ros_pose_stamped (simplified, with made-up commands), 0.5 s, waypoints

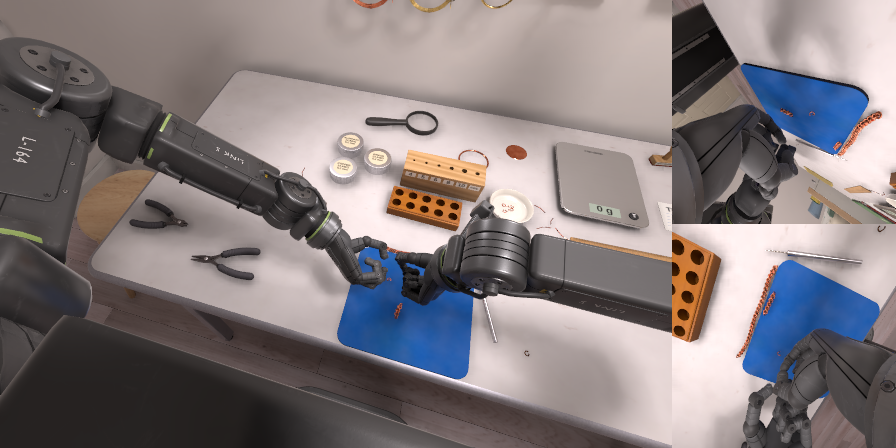R 386 -11 820, 30 81 -50, -16 -47 -87, 0, tips 14 33 90, 16 46 91, 6 36 59, -8 34 52, -18 34 46. L 385 3 818, 37 -90 -21, 80 20 56, 4, tips 15 -27 91, 15 -52 92, 6 -37 62, -8 -34 55, -18 -33 50. Camera 121 20 1325, 52 15 -84, 28 -96 0
right_pose: {position: {x: 0.3856, y: -0.0109, z: 0.8201}, orientation: {x: -0.852, y: 0.149, z: -0.090, w: 0.494}}
right_gripper: {position: 0.0000}
right_thumb: {thumb_x: 0.0143, thumb_y: 0.0335, thumb_z: 0.0900}
right_index: {index_x: 0.0157, index_y: 0.0455, index_z: 0.0912}
right_middle: {middle_x: 0.0056, middle_y: 0.0362, middle_z: 0.0586}
right_ring: {ring_x: -0.0081, ring_y: 0.0340, ring_z: 0.0520}
right_little: {little_x: -0.0180, little_y: 0.0341, little_z: 0.0463}
left_pose: {position: {x: 0.3849, y: 0.0032, z: 0.8176}, orientation: {x: 0.607, y: 0.486, z: -0.178, w: 0.603}}
left_gripper: {position: 0.0043}
left_thumb: {thumb_x: 0.0147, thumb_y: -0.0274, thumb_z: 0.0906}
left_index: {index_x: 0.0154, index_y: -0.0519, index_z: 0.0920}
left_middle: {middle_x: 0.0056, middle_y: -0.0367, middle_z: 0.0618}
left_ring: {ring_x: -0.0083, ring_y: -0.0338, ring_z: 0.0553}
left_little: {little_x: -0.0182, little_y: -0.0327, little_z: 0.0504}

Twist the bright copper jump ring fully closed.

right_pose: {position: {x: 0.3911, y: -0.0510, z: 0.8281}, orientation: {x: -0.795, y: 0.212, z: 0.068, w: 0.564}}
right_thumb: {thumb_x: 0.0143, thumb_y: 0.0301, thumb_z: 0.0900}
right_index: {index_x: 0.0150, index_y: 0.0489, index_z: 0.0913}
right_middle: {middle_x: 0.0056, middle_y: 0.0367, middle_z: 0.0618}
right_ring: {ring_x: -0.0081, ring_y: 0.0333, ring_z: 0.0552}
right_little: {little_x: -0.0170, little_y: 0.0321, little_z: 0.0492}
left_pose: {position: {x: 0.3843, y: 0.0051, z: 0.8156}, orientation: {x: 0.511, y: 0.646, z: -0.147, w: 0.548}}
left_gripper: {position: 0.0044}
left_thumb: {thumb_x: 0.0148, thumb_y: -0.0278, thumb_z: 0.0906}
left_index: {index_x: 0.0154, index_y: -0.0521, index_z: 0.0919}
left_middle: {middle_x: 0.0056, middle_y: -0.0367, middle_z: 0.0619}
left_ring: {ring_x: -0.0084, ring_y: -0.0342, ring_z: 0.0548}
left_little: {little_x: -0.0180, little_y: -0.0326, little_z: 0.0504}
